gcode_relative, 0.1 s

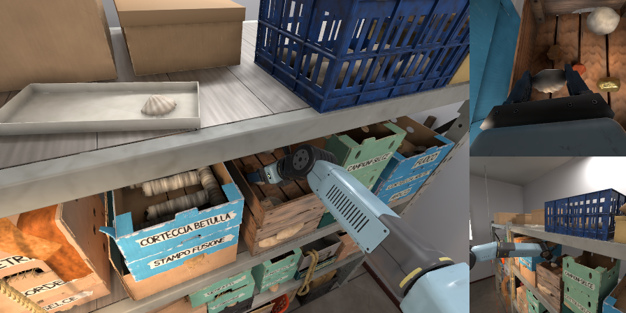R 683 442 1301, 35 62 -71, 85 -53 -4, 64. Camera 143 339 1836, 71 25 -66, 37 -93 4

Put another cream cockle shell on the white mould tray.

G91 G1 X-11.5 Y-8.9 Z8.3 A2.1 B-0.2 C-0.2 S60.5
